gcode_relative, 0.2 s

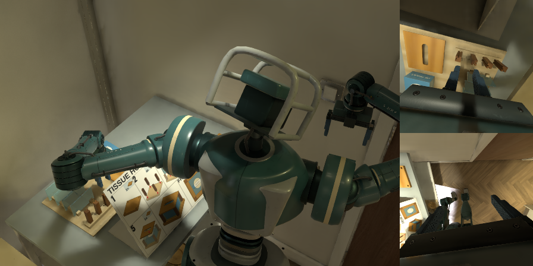R 360 -209 1132, 0 0 -100, 0 -100 0, 110. L 67 563 900, 0 0 -100, -98 19 0, 30. Base. Camera -733 -196 2117, 66 30 -69, 39 -92 -3

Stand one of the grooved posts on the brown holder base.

T2 G91 G1 X13.6 Y-8.5 Z-12.7 A0.4 B-0.2 C-0.5 S30.4
